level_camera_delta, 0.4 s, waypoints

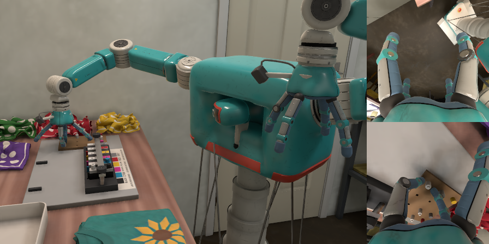R -433 446 1120, 0 100 -1, -17 1 99, 20, tips 0 -17 123, 96 0 108, 0 17 123, -96 0 108. L 216 187 524, 0 100 -1, -64 1 77, 126, tips 0 73 123, 73 0 123, 0 -73 123, -73 0 123. Base. Camera 488, 1 30 95, 100 -3 0

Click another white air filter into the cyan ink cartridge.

R499500500500496500480t500508500i501500500m500493500r500500500 L500500500
